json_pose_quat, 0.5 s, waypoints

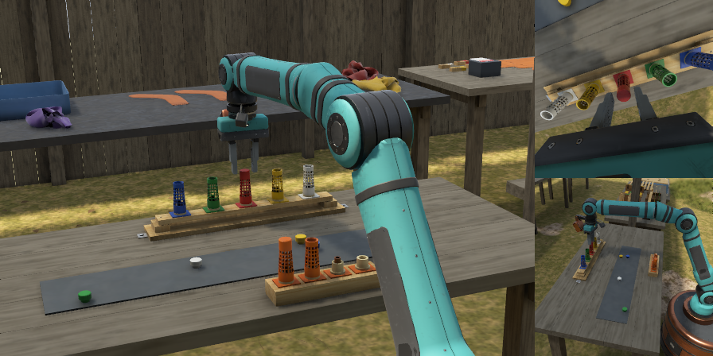R 888 149 133, 0 0 -100, 0 100 0, 36. Camera -786 497 634, 93 -22 -30, -24 -97 -3
{"arm": {"position": [0.888, 0.149, 0.133], "rotation": [0.002, 0.001, -1.000, -0.001], "gripper": 0.036}}

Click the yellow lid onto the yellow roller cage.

{"arm": {"position": [0.791, 0.107, 0.133]}}
